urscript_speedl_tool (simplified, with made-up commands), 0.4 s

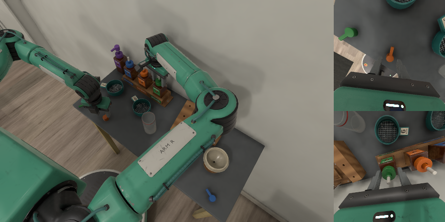R -38 701 573, 0 100 0, -73 0 68, 48. L -302 788 447, 0 100 0, 98 0 -18, 42. Base. Camera 1617, 0 86 51, 100 0 0

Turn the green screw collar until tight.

right: speedl(in_tool([0.000, 0.000, 0.000, 0.00, -0.01, 0.40]), a=5)
right: rq_move(170)
left: speedl(in_tool([0.000, 0.000, 0.000, 0.00, 0.00, 0.00]), a=5)
left: rq_move(157)
set_base([0.000, 0.000, 0.000])
